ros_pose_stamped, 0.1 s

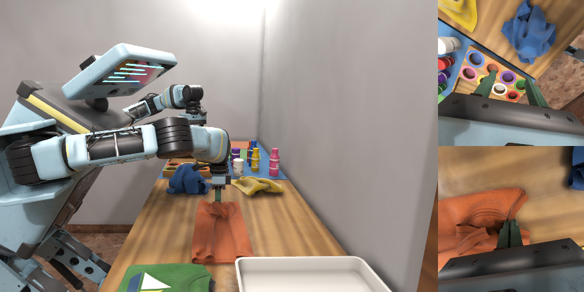R 535 61 15, 0 0 -100, 1 100 0, 2. L 430 350 191, 0 0 -100, -94 -34 0, 60. Base. Camera 495 -943 455, 4 98 -22, 100 -4 2
right_pose: {position: {x: 0.5351, y: 0.0606, z: 0.0148}, orientation: {x: -0.005, y: -1.000, z: 0.002, w: 0.001}}
right_gripper: {position: 0.0021}
left_pose: {position: {x: 0.4300, y: 0.3502, z: 0.1913}, orientation: {x: -0.819, y: 0.573, z: -0.001, w: 0.002}}
left_gripper: {position: 0.0604}
base: {forward: 0.0000, left: 0.0000, turn_left: 0.000}

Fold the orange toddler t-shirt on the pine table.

right_pose: {position: {x: 0.5352, y: 0.0596, z: 0.0129}, orientation: {x: -0.005, y: -1.000, z: 0.003, w: 0.001}}
right_gripper: {position: 0.0000}
left_pose: {position: {x: 0.4304, y: 0.3501, z: 0.1912}, orientation: {x: -0.819, y: 0.573, z: -0.001, w: 0.002}}
base: {forward: 0.0000, left: -0.0001, turn_left: 0.000}
